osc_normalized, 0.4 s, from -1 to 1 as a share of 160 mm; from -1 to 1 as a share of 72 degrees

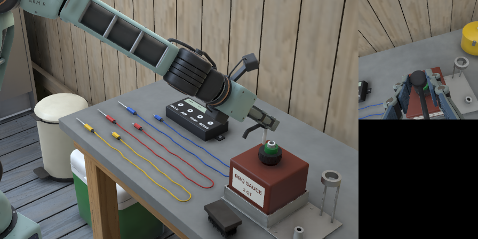R 493 -397 249, 74 -20 -65, -26 -96 0, 30. Base. Camera -431 -840 879, 69 50 -53, 58 -81 0

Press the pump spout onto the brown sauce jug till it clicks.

[0.130, -0.039, -0.031, 0.000, 0.000, 0.000, 0.70, 0.000, 0.000, 0.000]
